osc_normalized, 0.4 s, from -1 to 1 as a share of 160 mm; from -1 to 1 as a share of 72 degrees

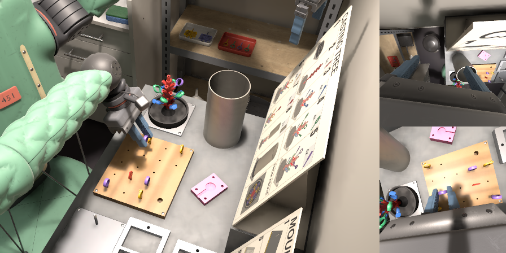R 506 83 77, 43 14 -89, 23 -97 -4, 22. L 721 415 322, 0 0 -100, 0 -100 0, 110. Camera 950 -413 899, -35 55 -76, 81 58 5

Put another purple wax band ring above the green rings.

[0.037, 0.375, 0.364, 0.071, 0.323, -0.252, 0.63, -0.001, 0.001, 0.000, 0.000, 0.000, 0.000, -1.00]
